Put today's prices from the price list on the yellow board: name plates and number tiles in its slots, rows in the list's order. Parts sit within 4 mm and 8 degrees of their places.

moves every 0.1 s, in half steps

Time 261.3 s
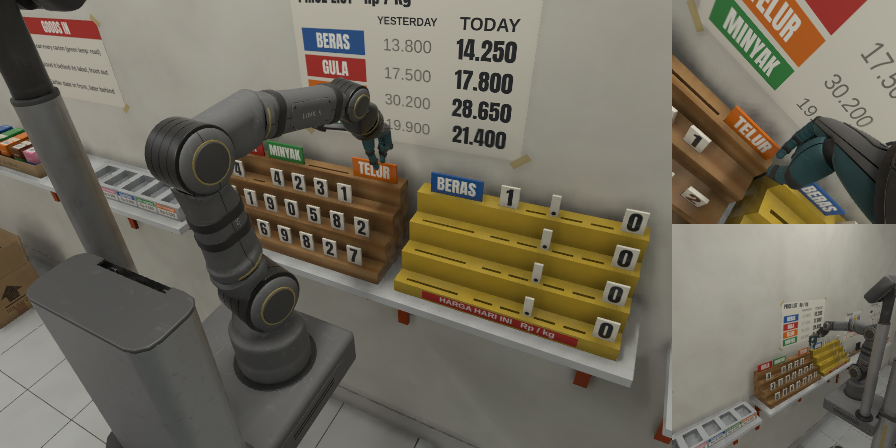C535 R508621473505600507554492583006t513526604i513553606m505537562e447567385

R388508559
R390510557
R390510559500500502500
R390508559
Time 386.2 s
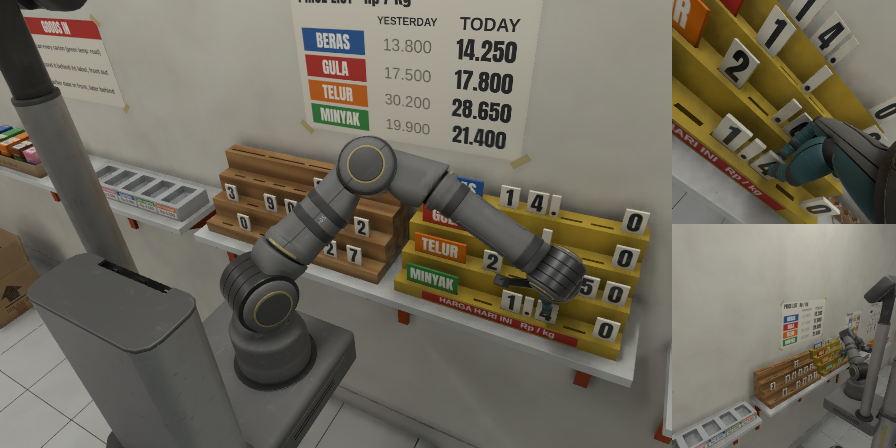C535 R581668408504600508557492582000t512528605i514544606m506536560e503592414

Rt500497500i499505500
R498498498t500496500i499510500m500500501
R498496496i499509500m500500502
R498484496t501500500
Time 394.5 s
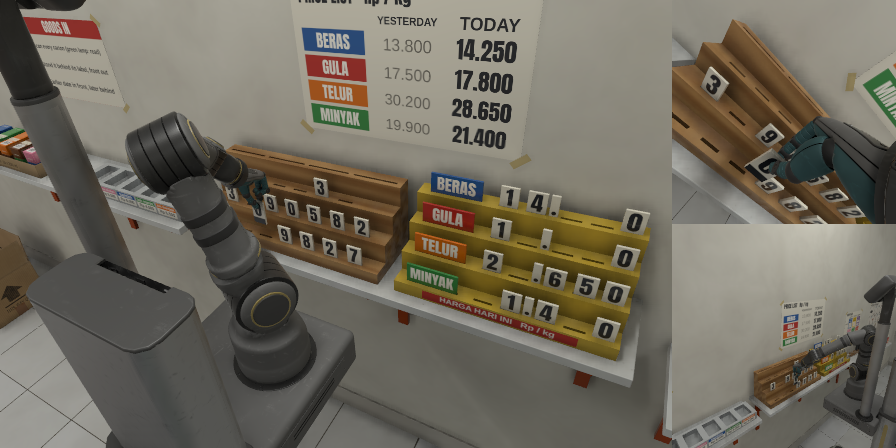C535 R442649486503600506556494582000t513531605i514546606m506536560e438569392

R612454473
R612454471
R612458467
R613464465
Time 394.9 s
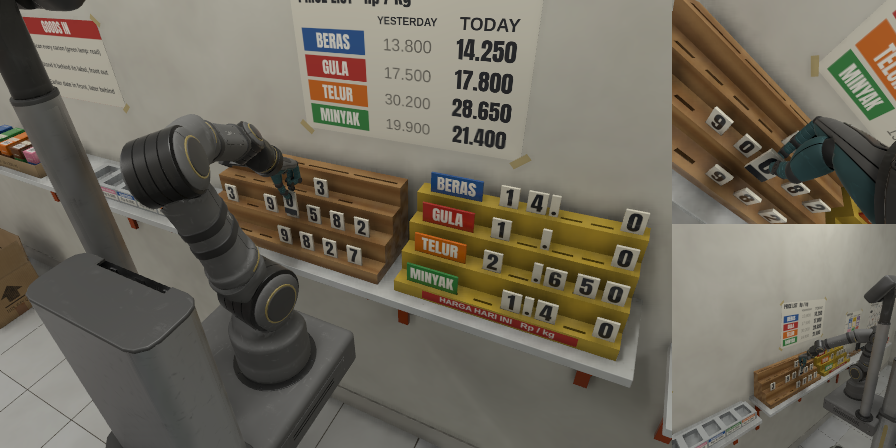C535 R460641481503600506556494583000t513531605i514546606m506536560e440569382

R613468461
R613472457
R615476454
R616480450
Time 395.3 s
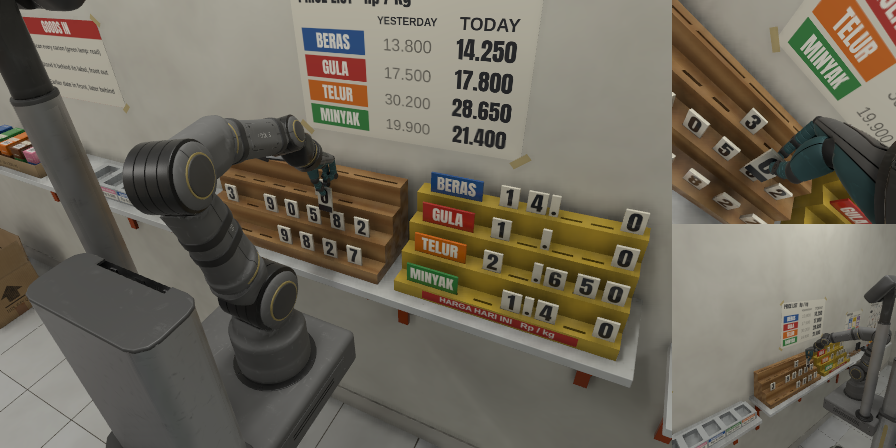C535 R483636472503600506556494582000t513531605i514546606m506536560e443569376

R614482445
R612486441
R610490439
R608496437
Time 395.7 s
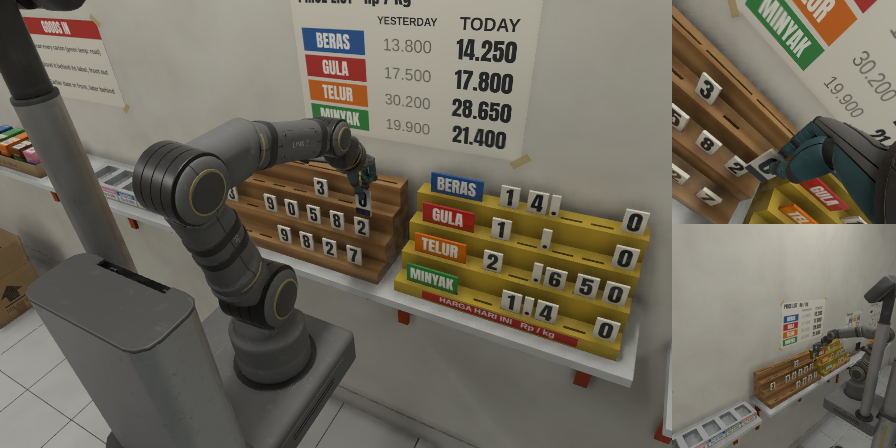C535 R503633462503600506556493582000t513531605i514546606m506536560e447570373

R607498435
R607502431
R607506429500502498500
R607510425
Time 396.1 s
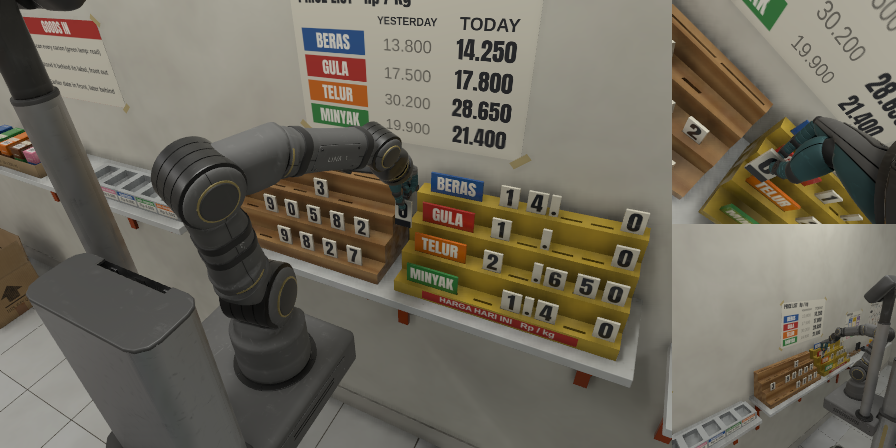C535 R523634449503600506557493582000t513531605i514546606m506536560e452569372

R605512423
R604514421
R602516419
R602520417
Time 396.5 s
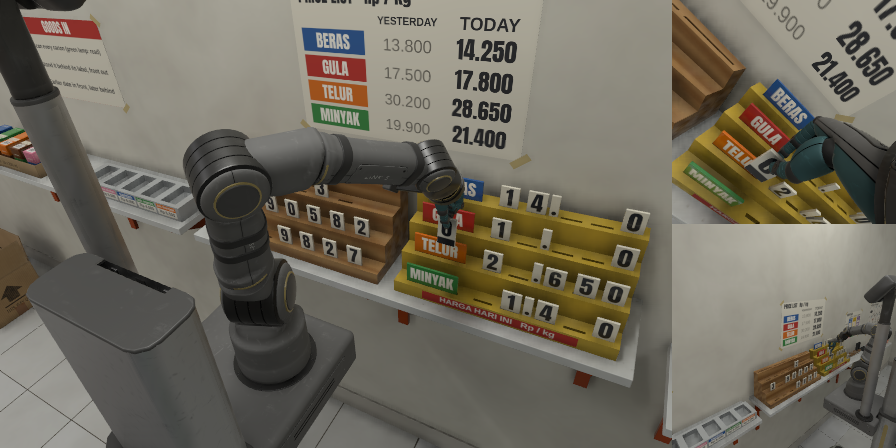C535 R542637434503600507557493582000t513531605i514546606m506536560e460569373

R600522414e560506506
R598522414e567518480
R596526412e573532457
R594532410e576542449
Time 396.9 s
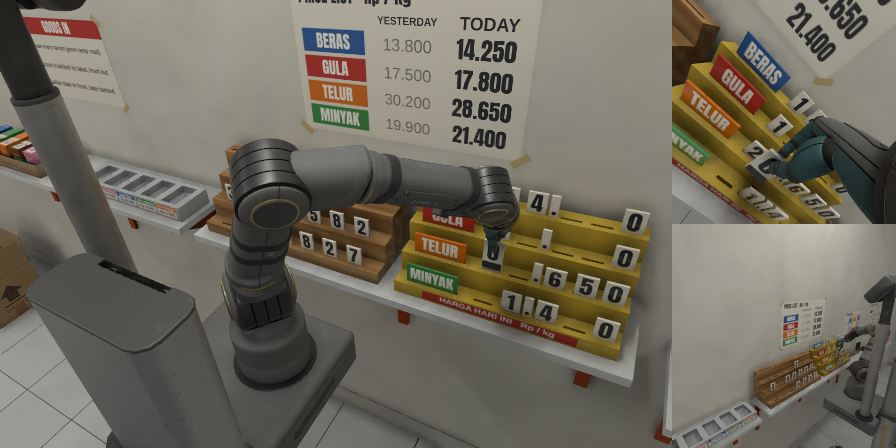C535 R560641418503600507556493582000t513531605i514546606m506536560e473572371

R592534408
R592534410
R596534414
R597534432
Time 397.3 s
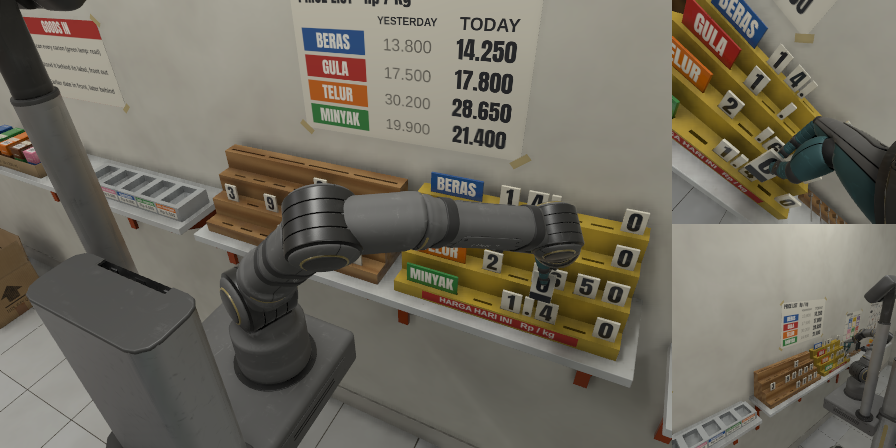C535 R577647402503600506556493582000t513531605i514546606m506536560e487582362

R595532452
R579536483
R557542510
R533540520
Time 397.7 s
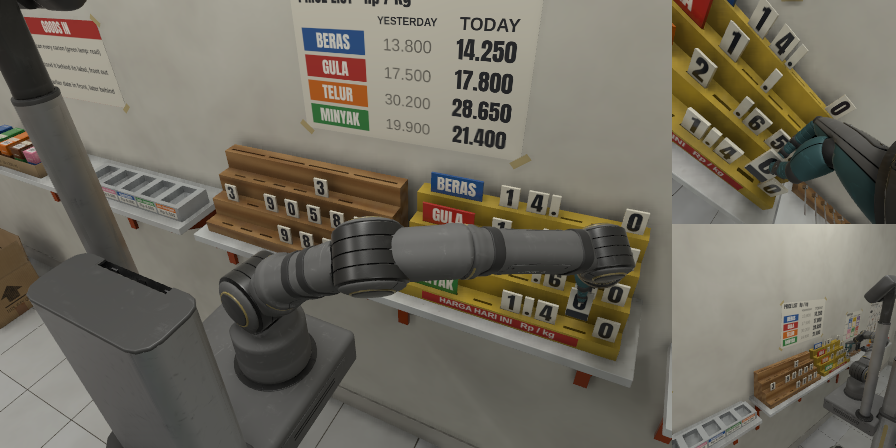C535 R591654399503600506556493582000t513531605i514546606m506536560e500594362

R515534515
R506524504500502498500
R502516502
R500508502
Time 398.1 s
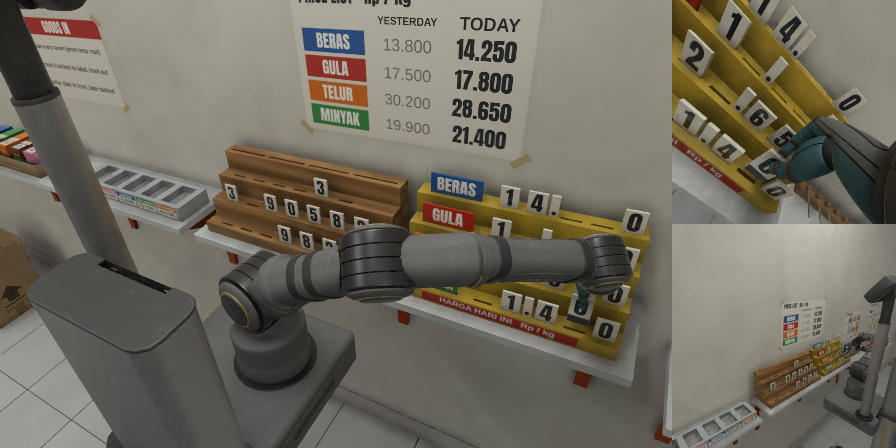C535 R592658400504600506557493582000t513531605i514546606m506536560e502597362

R500502502
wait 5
R498500502
R498500504
hold
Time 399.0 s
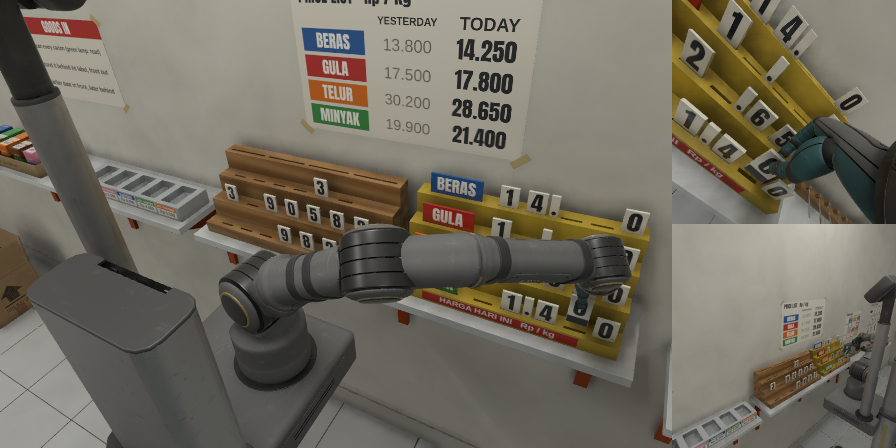C535 R592659401504600506557493582000t513531605i514546606m506536560e502597362

hold
hold
R500512500502496498500e504506498
R502524500504494498500
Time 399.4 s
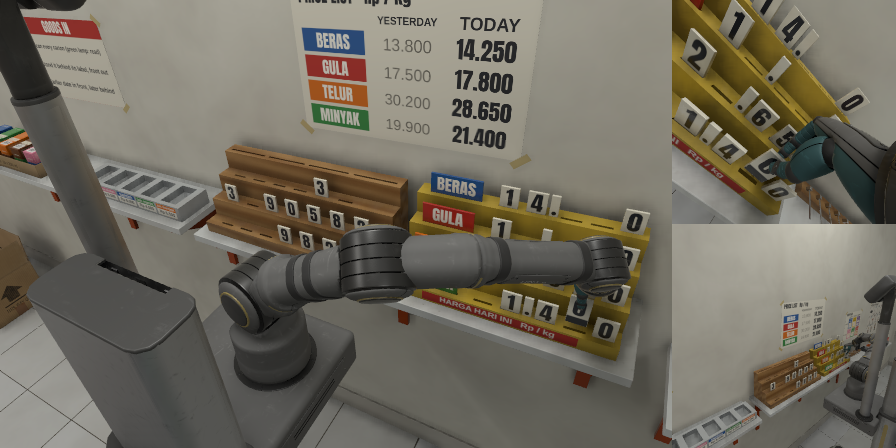C535 R592660401504600507556492582000t513531605i514546606m506536560e502597362

R502530500504494498500
R502526502
R500524502
R500524502
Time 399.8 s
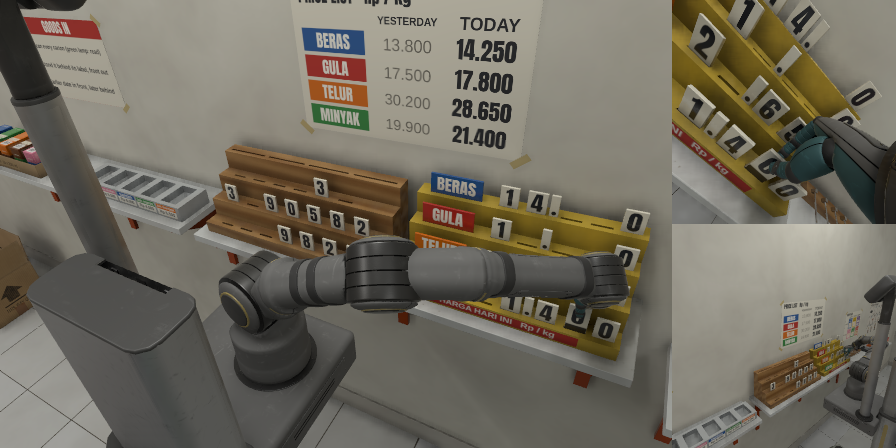C535 R592665401505600509554490583000t513531605i514546606m506536560e504600360

R500522502
R500518502
hold
hold
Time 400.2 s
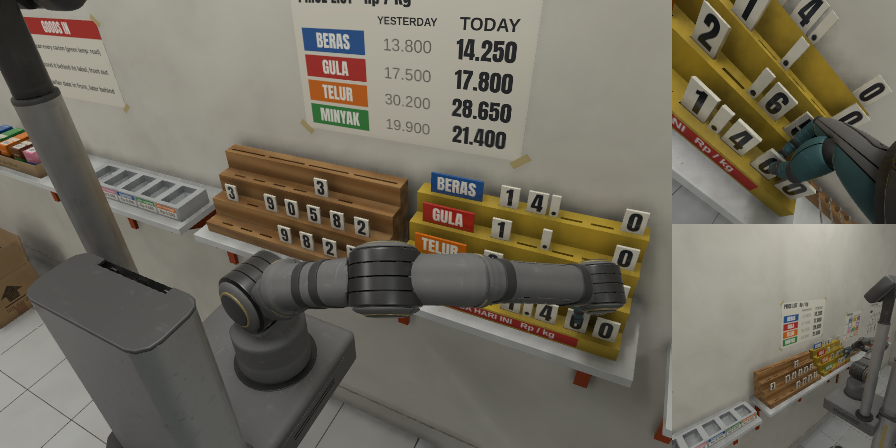C535 R592668401505600509554490583000t513531605i514546606m506536560e504602360

hold
Rt499502499i500498499
Rt500501500i500499500
R500498500t500499500i500501500
Ri500501500
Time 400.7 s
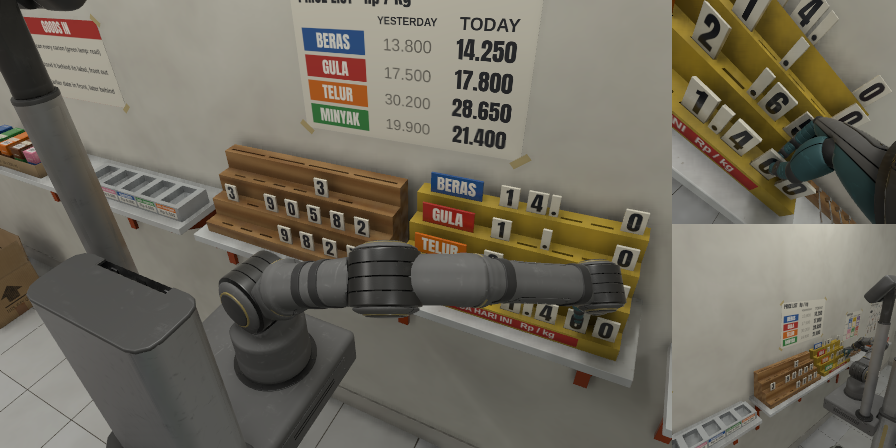C535 R592668401505600509554490583000t512531605i513547606m506536560e504602360

Rt501498500i500502500
Rt500497500i499503500
Rt500494500i499506500
R498496500t500496500m500500501
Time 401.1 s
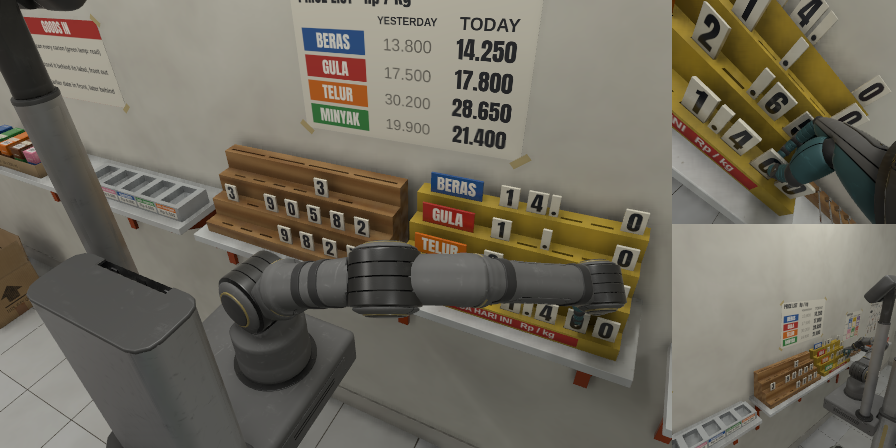C535 R592668401505600509554490583004t513527605i513551606m506536560e504602360

R498486500t500498500m500500502
R498472500
R498462496498502502500
R495458490496504502500
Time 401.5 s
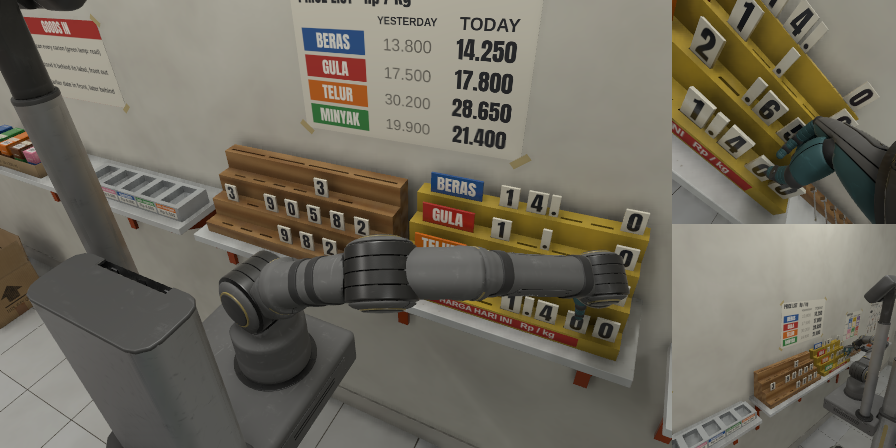C535 R592663400504600508555491583006t513526605i513553606m506536562e503600360

R491466485494504502500
R489476485496504502500
R491486487
R495492492498500502500
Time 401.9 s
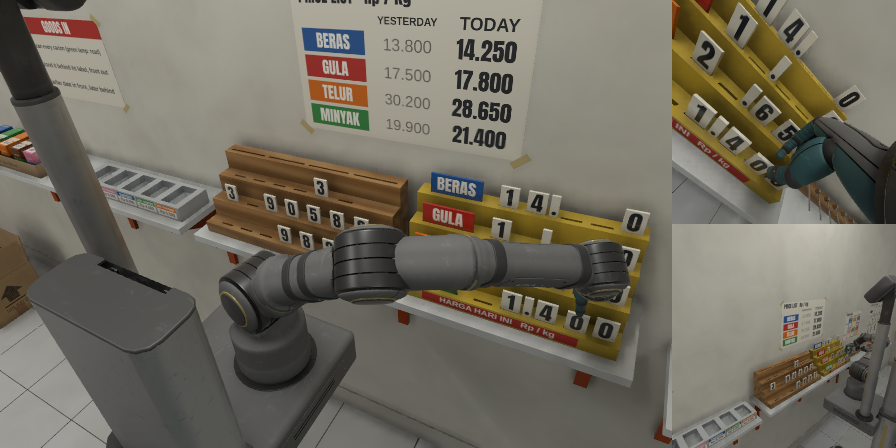C535 R590659397504600506557493582006t513526605i513553606m506536562e501596360

R496496496
hold
hold
hold
B499497500
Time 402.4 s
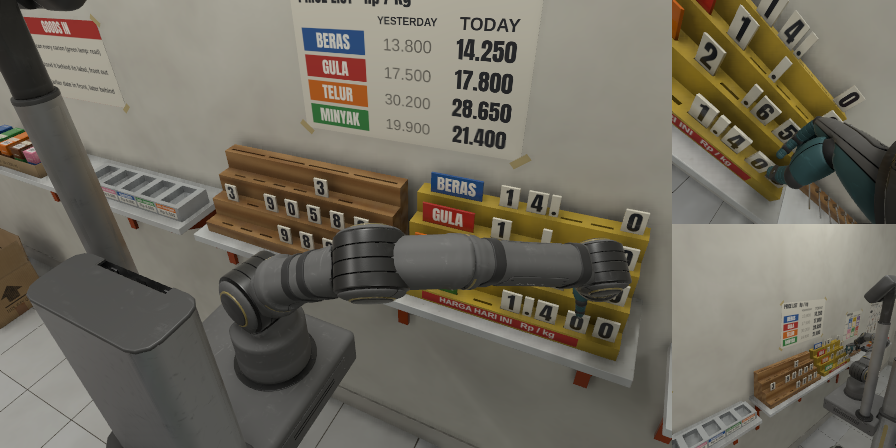C535 R589658396503600505556494582006t513526605i513553606m506536562e500595360

B496487500
B491473500
B486460500
B483451500
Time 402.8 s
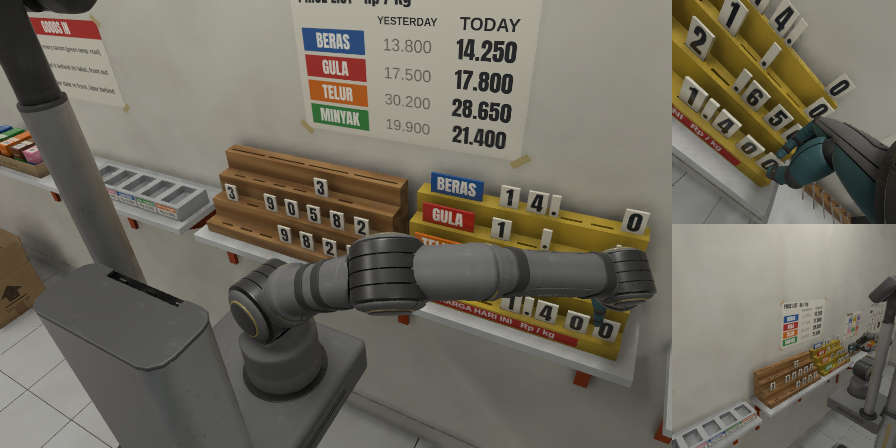C535 R594658391503600505556494582006t513526605i513553606m506536562e507595352

B481445500
B481443499
B481446499
B483452500
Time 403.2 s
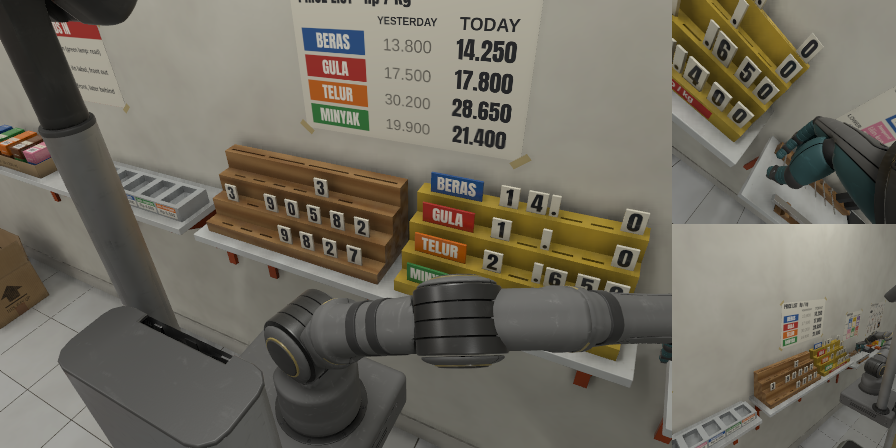C535 R613658369503600505557494582006t513526605i513553606m506536562e523595333

B487461500
B492474500
B496488500
hold
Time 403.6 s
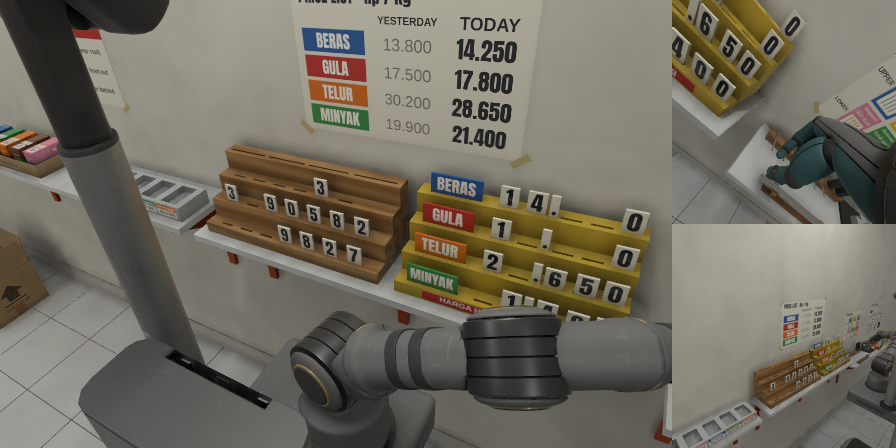C535 R621658360503600505557494582006t513526605i513553606m506536562e531595324

hold
hold
hold
R487498511
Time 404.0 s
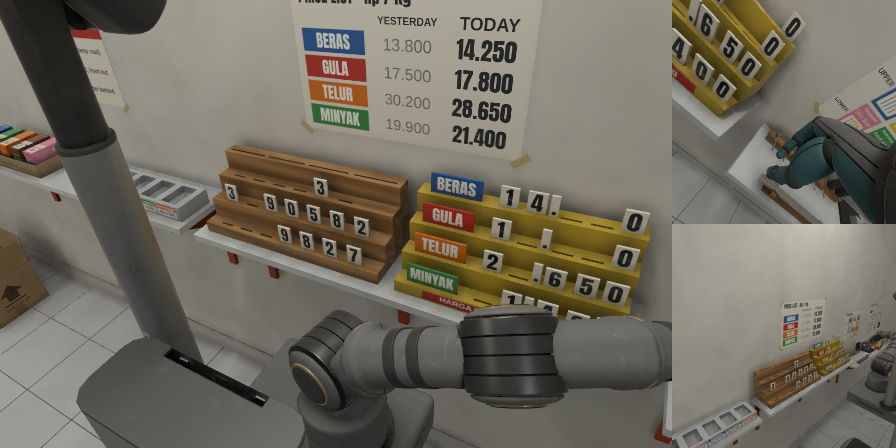C535 R621658360503600505557494582006t513526605i513553606m506536562e531595324

R472494526
R449488547
R430484563
R413482576
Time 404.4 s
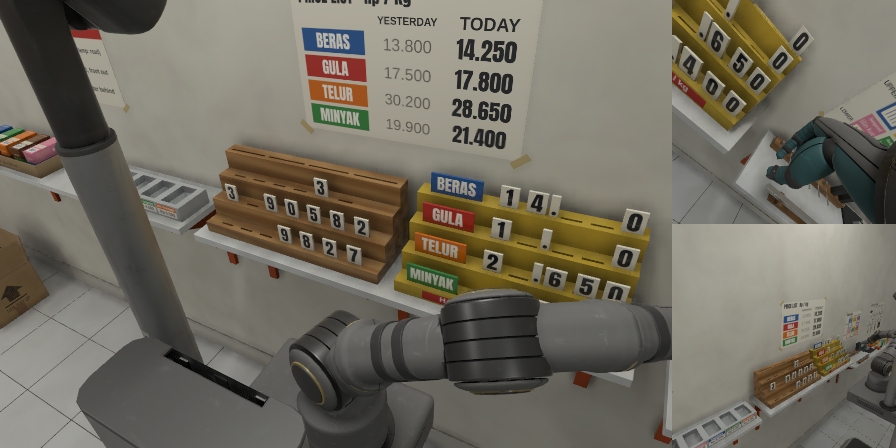C535 R612656367504600505557494582006t513526605i513553606m506536562e525589324

R404482584
R402482586e436440534
R402482588e435444540
R402482586e435450544
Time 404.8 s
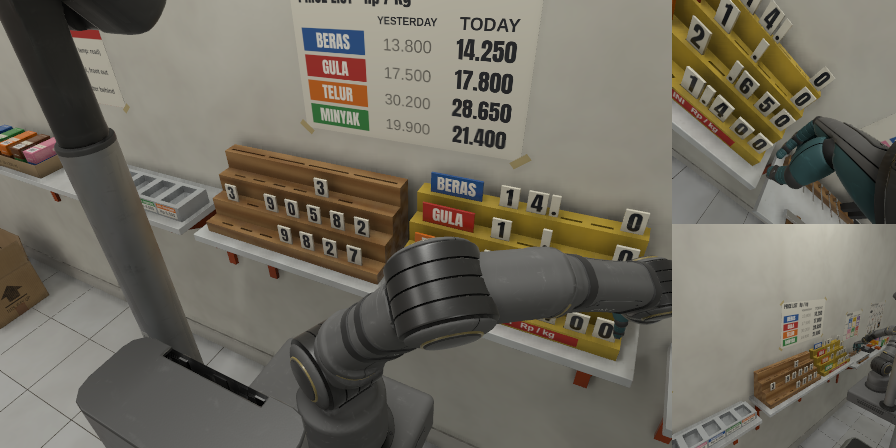C535 R594653382504600505557494582006t513526605i513553606m506536562e513578330

R400482586e433456544
R400482586e433462546
R400484586
R402486586
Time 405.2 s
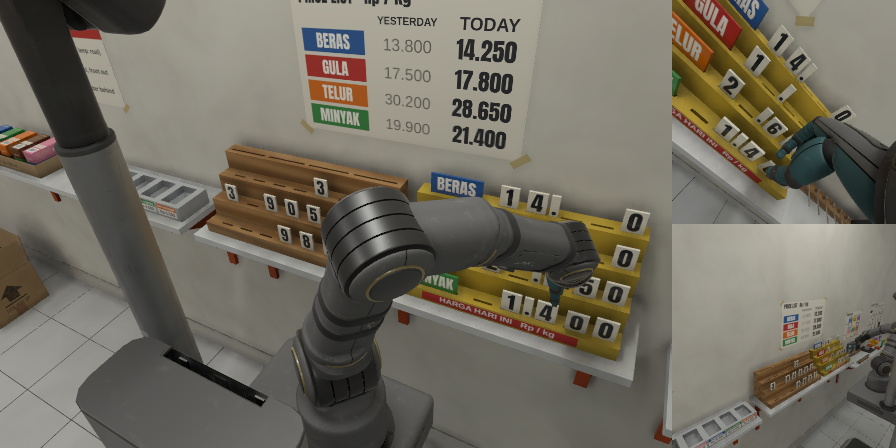C535 R576650398504600504557494582006t513526605i513553606m506536562e500570338

R400486586
R400484586
R400482586
R400480586
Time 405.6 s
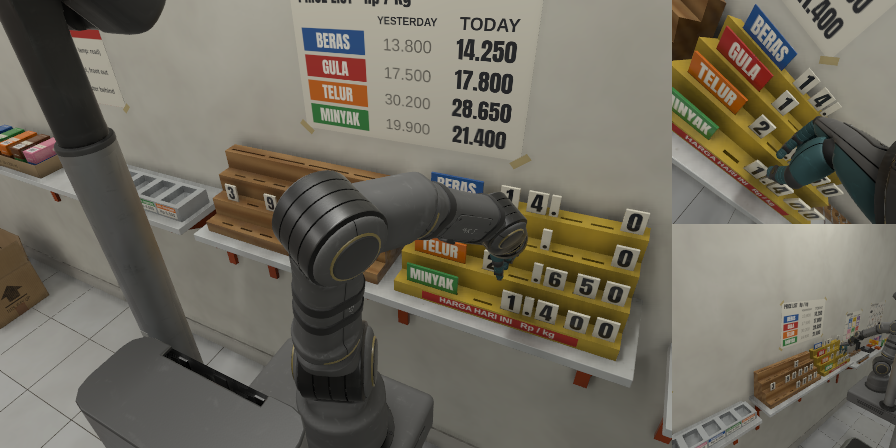C535 R557647414504600504557494582006t513526605i513553606m506536562e490568342

R400482588
R398484587
R398484587
R396484585
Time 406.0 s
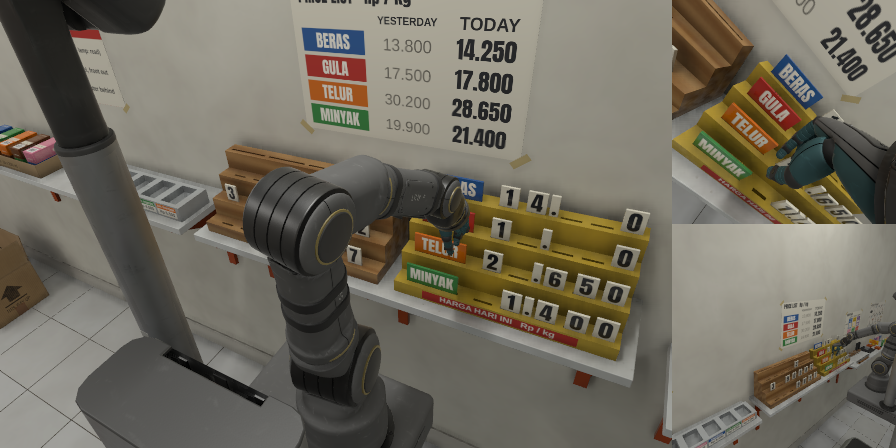C535 R541644427504600504557494582006t513526605i513553606m506536562e483567345

R396486585
R396486583
R396488583
R396492581
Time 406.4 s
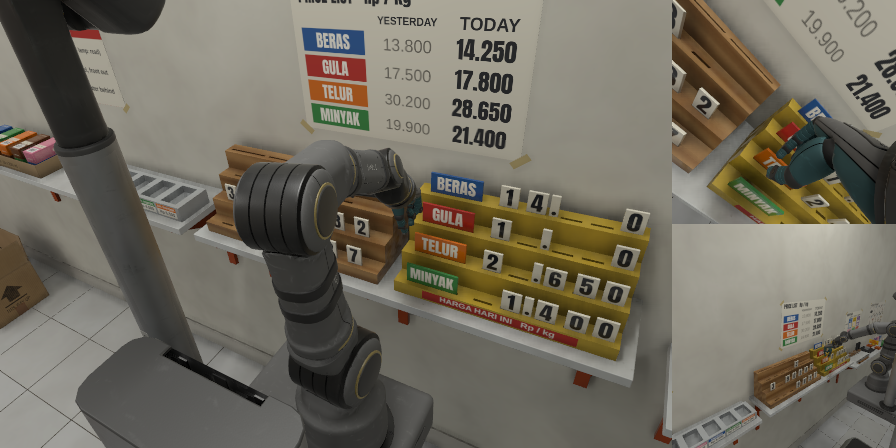C535 R521642443504600504557494582006t513526605i513553606m506536562e480567351

R398496581
R406504582
R419512579
R451524571
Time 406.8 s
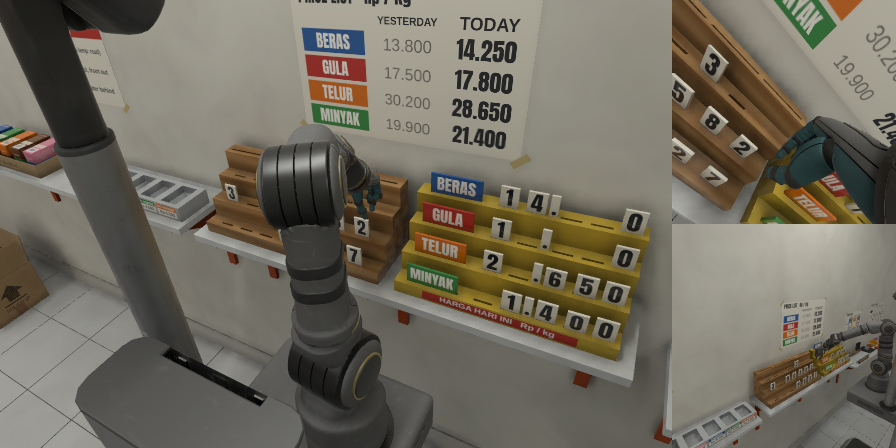C535 R503641458504600504557494582006t513526605i513553606m506536562e485567362

R480532559
R501536540
R507530520
R506522506
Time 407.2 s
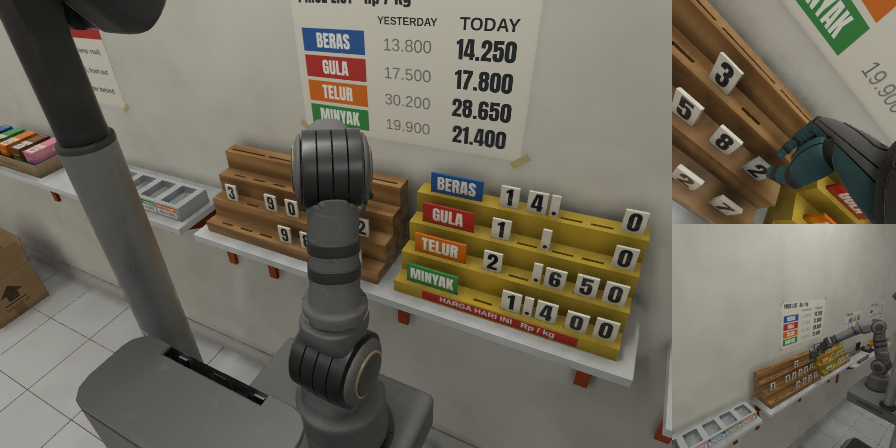C535 R498648468503600504557495582006t513526605i513553606m506536562e492569372

R504514500
R502508500
hold
hold
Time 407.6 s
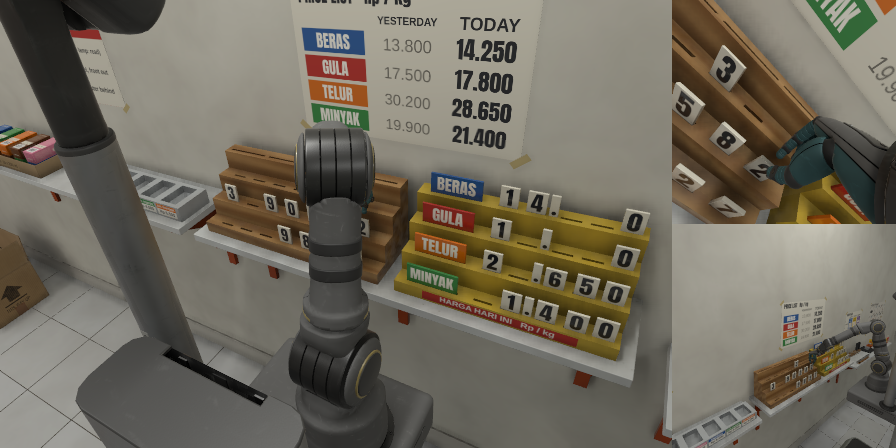C535 R499650468503600505557494582006t513526605i513553606m506536562e492569373

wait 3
R504500498
hold
hold
R502498498
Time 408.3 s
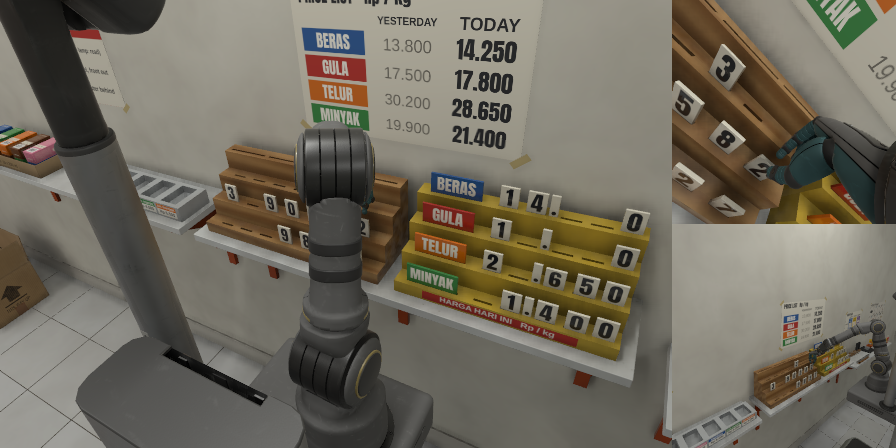C535 R499650468503600505557494582006t513526605i513553606m506536562e492569373

hold
hold
R502514500t500504500i501494500
R502528502t500507500i501492500
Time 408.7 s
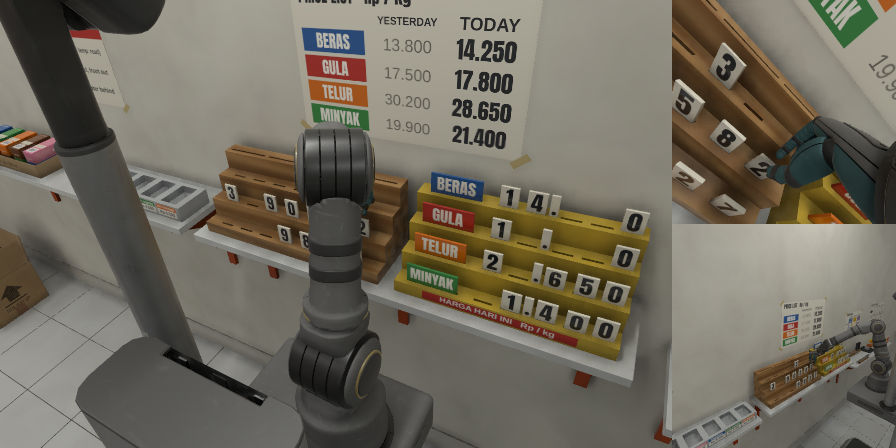C535 R499651468503600505557494582004t513527605i513551606m506536562e492569373

R502532502i501492499
R502522500t500506500i501492499
R502512498i501496499
Rt500503499i500496499
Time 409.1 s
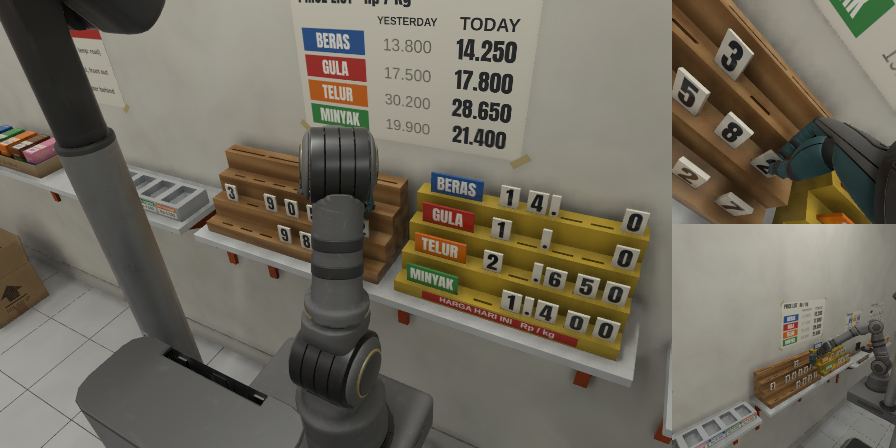C535 R499655468503600505557494582000t512531606i514546606m506536562e493570376

R502504500m500500499
Rm500500498
Rt501503499
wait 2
R502496500
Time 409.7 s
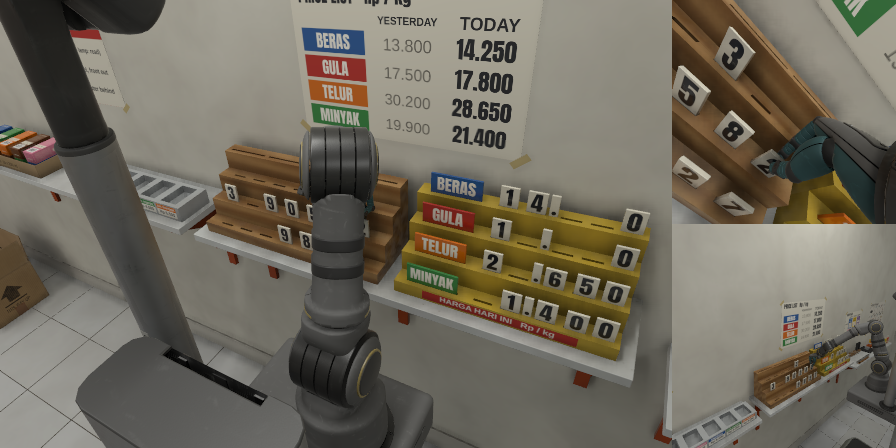C535 R499655468503600505557494582000t513531605i514545606m506536560e493570376

R502486500
R502474500
R500462498
R498456494
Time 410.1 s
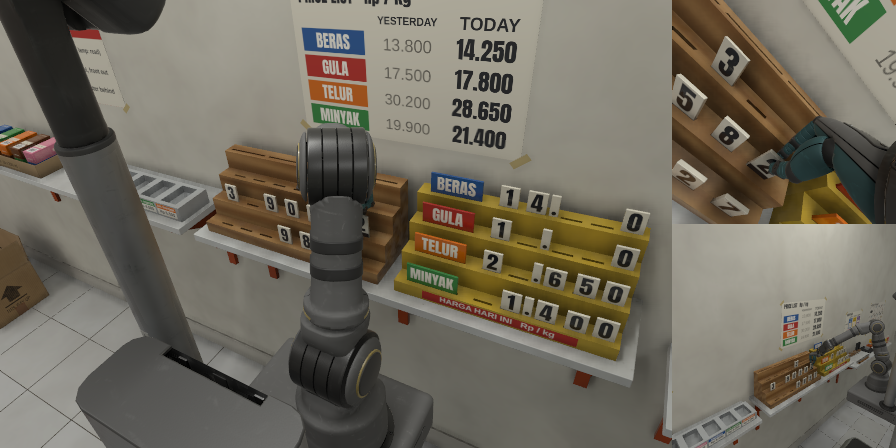C535 R499652468503600505557494582000t513531605i514545606m506536560e492569374

R498452476
R501454456
R526458442
R558464436
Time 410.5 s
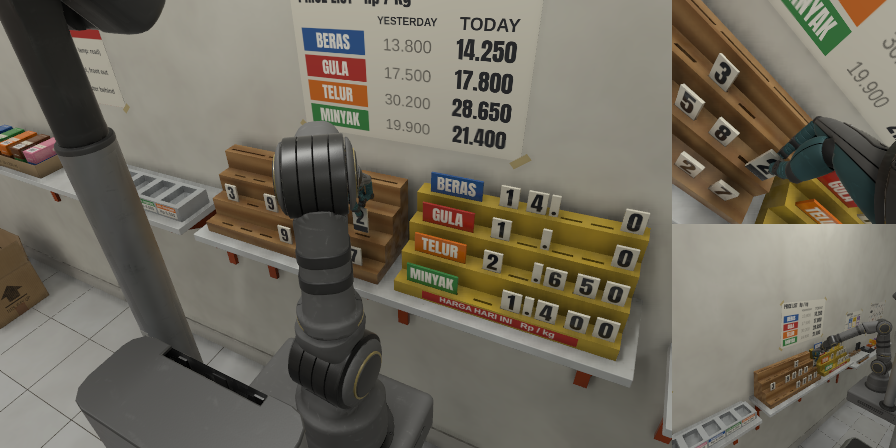C535 R500643461503600505556494582000t513531605i514545606m506536560e486567364

R588464444
R603460453
R611456463500500500500
R615454466
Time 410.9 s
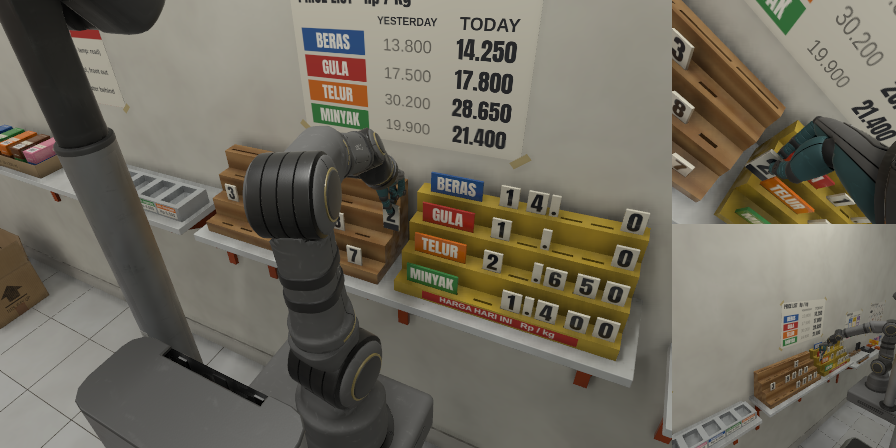C535 R517636452503600505557494582000t513531605i514545606m506536560e482566355

R614452468
R614454468
R614454468
R614454468500500498500
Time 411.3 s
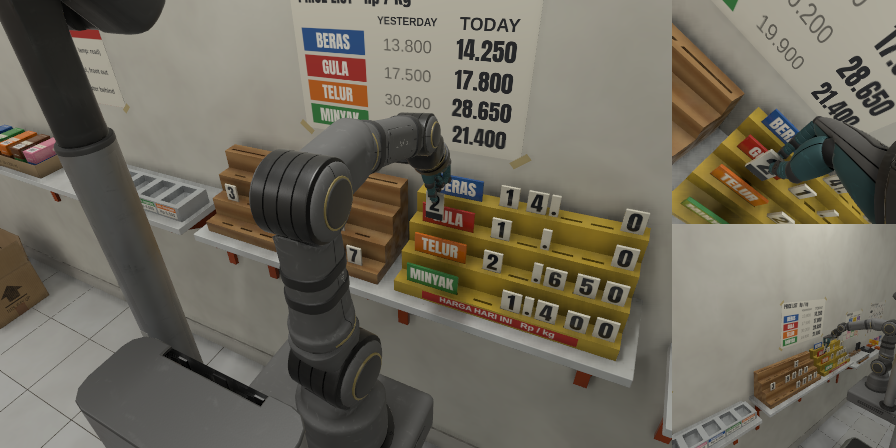C535 R538627446503600505557494582000t513531605i514545606m506536560e485566355

R614452468
R612452467
R612454467
R612454467
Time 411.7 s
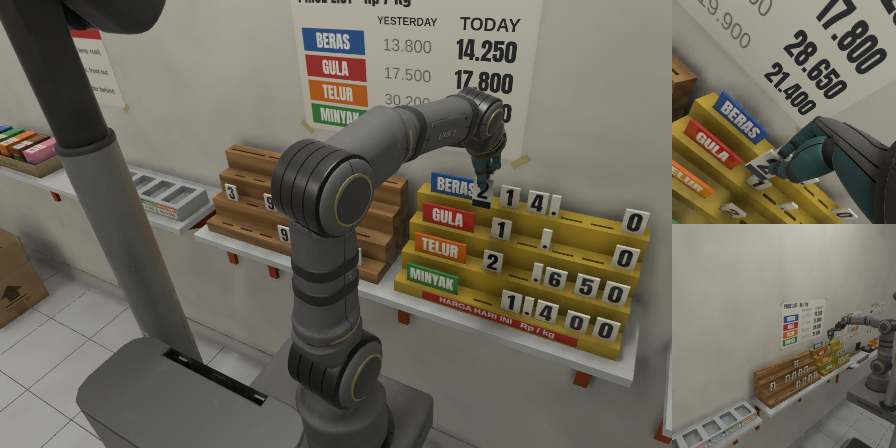C535 R559618440503600506557494582000t513531605i514545606m506536560e490566359

R614454470502502500500
R614456468
R614468468
R610482467500500498500
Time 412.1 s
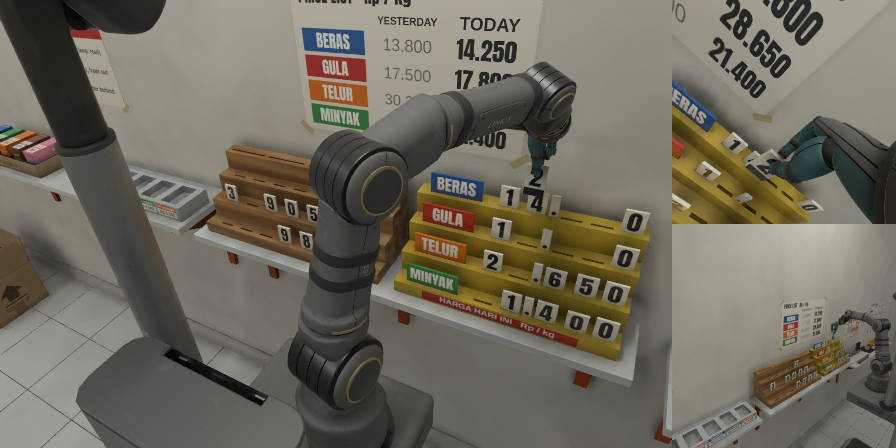C535 R580610434503600506557493582000t513531605i514545606m506536560e500569366

R599506483
R580526499
R553542514
R529546516
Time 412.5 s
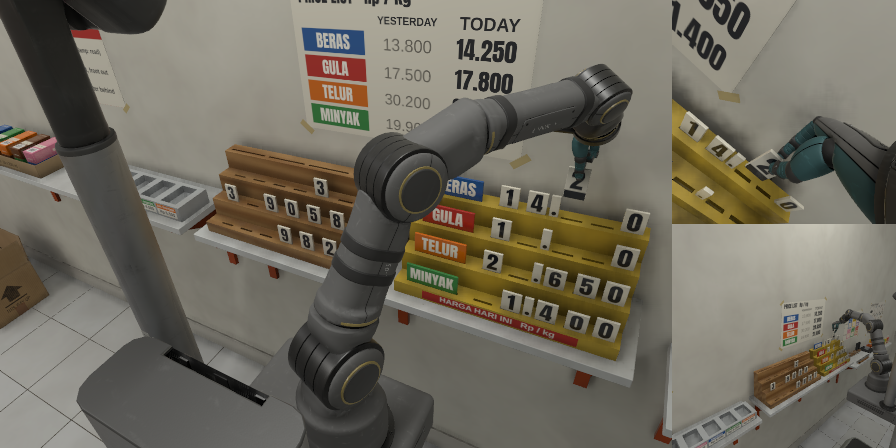C535 R596614433503600506557493582000t513531605i514545606m506536560e512573372

R511540513
R504532506
R500522502
R500514500
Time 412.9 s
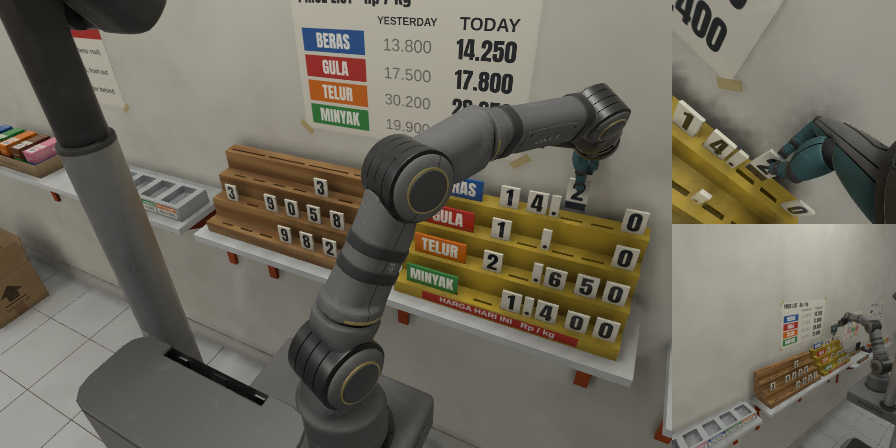C535 R597620434504600506557493582000t513531605i514545606m506536560e513574373

hold
R500502500
hold
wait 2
R502512502498498500500
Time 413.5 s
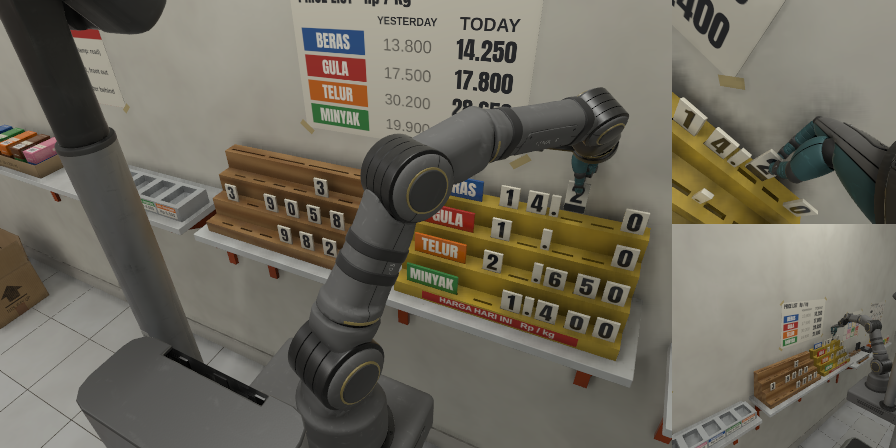C535 R597621434504600506557493582000t513531605i514545606m506536560e513574373

R504522502498496502500
R504528502498496502500
R502526500
R500526500
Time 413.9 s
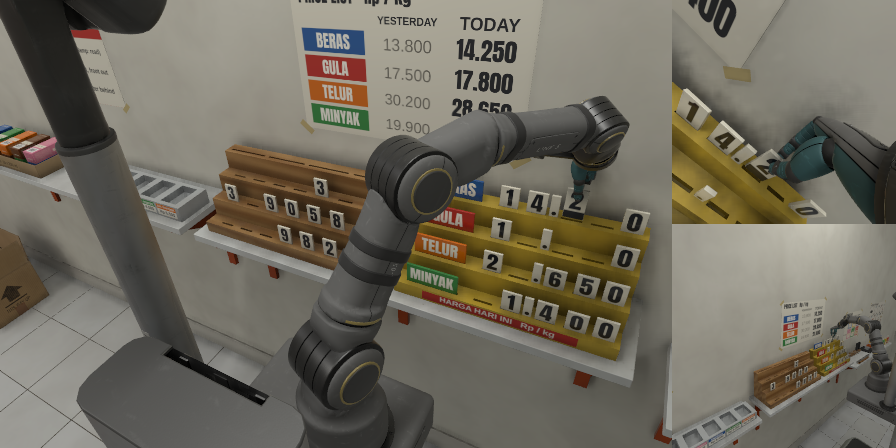C535 R597626435503600505555494583000t513531605i514545606m506536560e514575374

R500526500
R500522500
R500518500
R500510500
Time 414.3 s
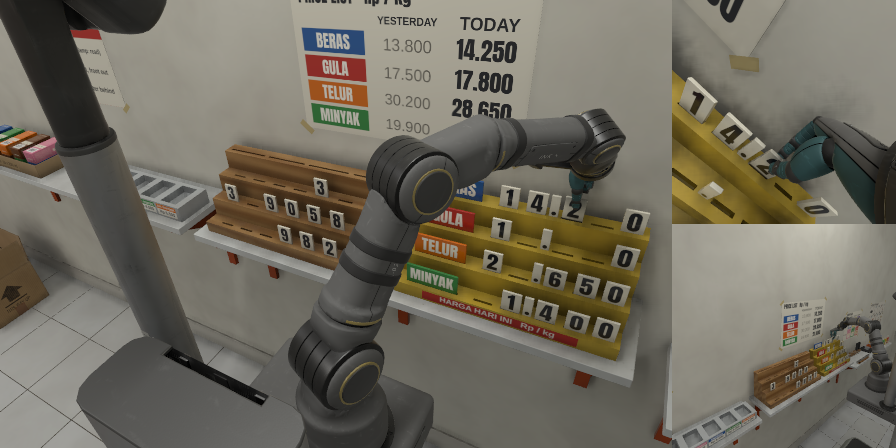C535 R597630434503600505555494583000t513531605i514545606m506536560e514575374

hold
hold
Rt500502499i500499499
R502498502t499500500i500499500
Rt500499500i500501500
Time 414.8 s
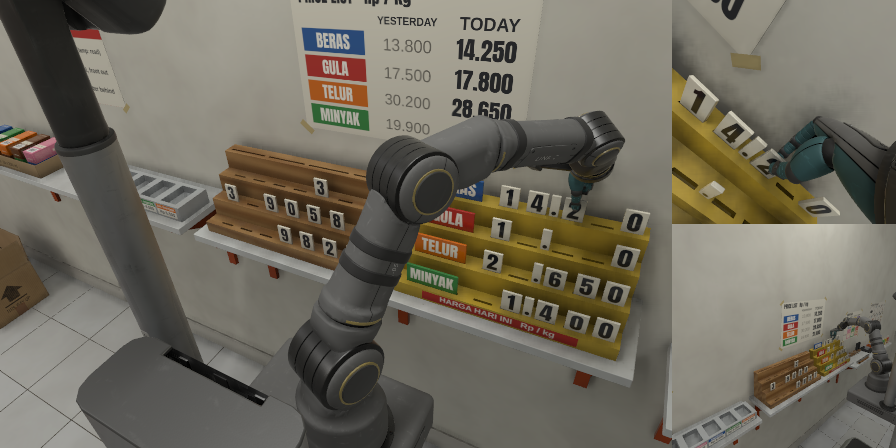C535 R597630435503600505555494583000t512531605i514546606m506536560e515575374

Rt500498500i500501500
Rt501497500i500502500
R500500498t500497500i499505500
R498498498t500494500i498513500m500500501
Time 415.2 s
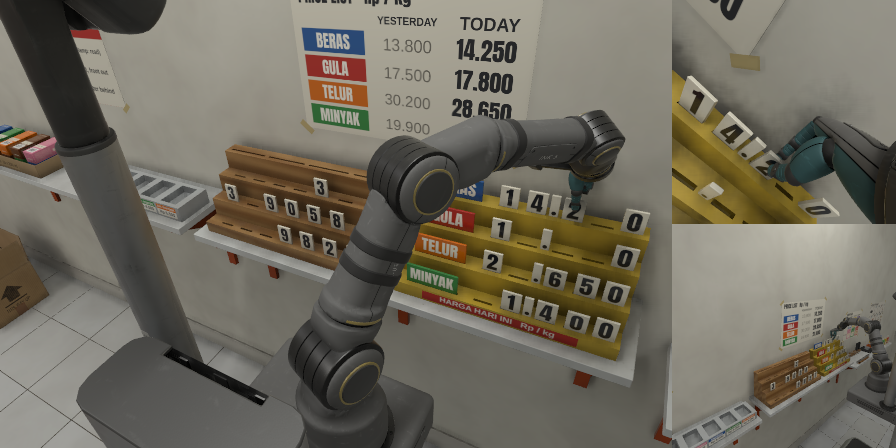C535 R597630435503600505555494583001t513527605i514545606m506536560e515575374

R498496498t500496499i499510499m500500502
R498484498t500499500i499505499
R500472498i500501499
R496460494t500502500
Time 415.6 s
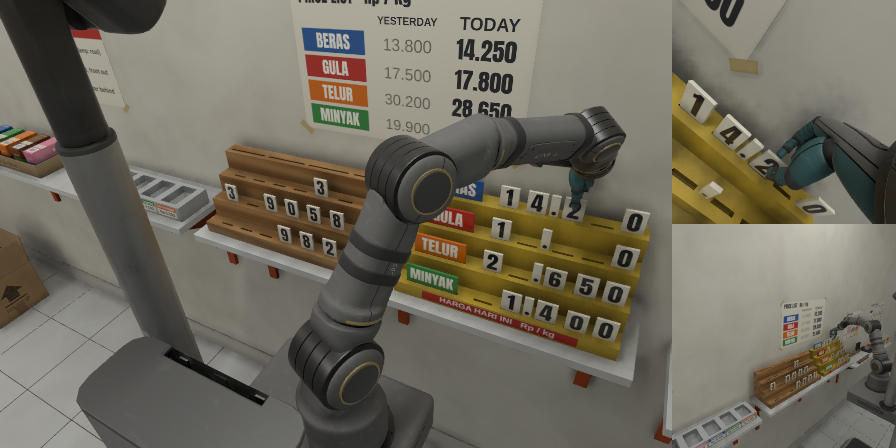C535 R597628434503600505555494583008t512525605i513553605m506536562e514575374

R489456487i500499500
R467454484
R445458486
R415472506
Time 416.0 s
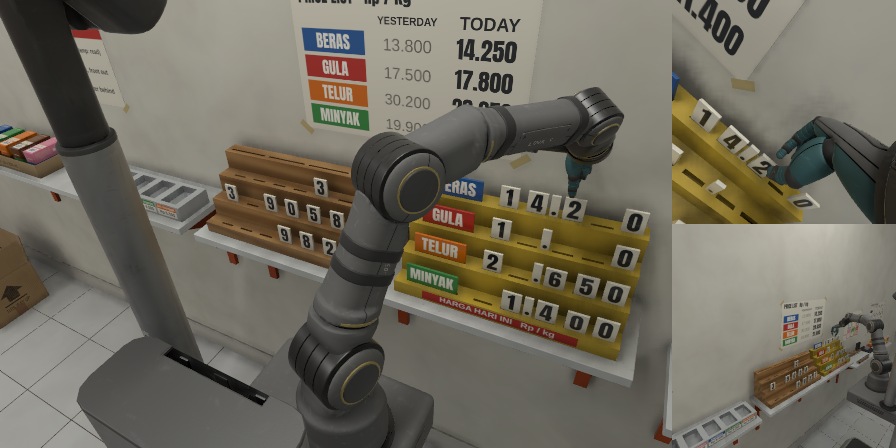C535 R592620432503600505555494583006t512526605i513553606m506536562e509572370

R396490527
R383506540
R381518544
R381524544
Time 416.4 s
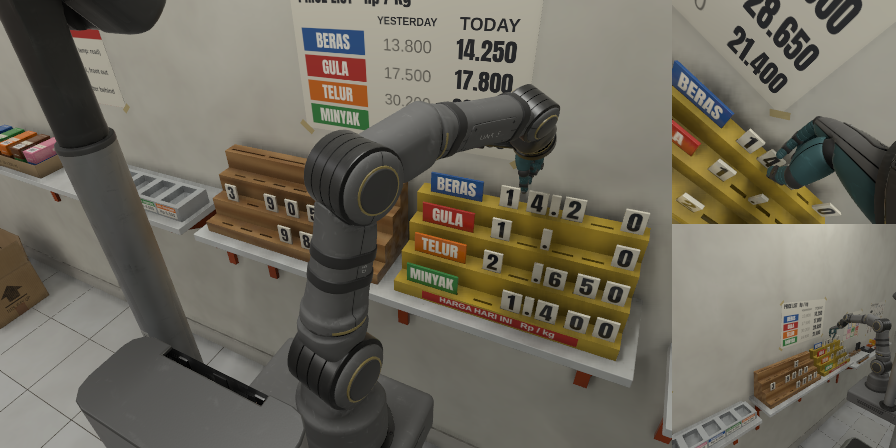C535 R571620438504600505556494583006t512526605i513553606m506536562e496567364

R381526544
R381524544
R383524544
R383526544
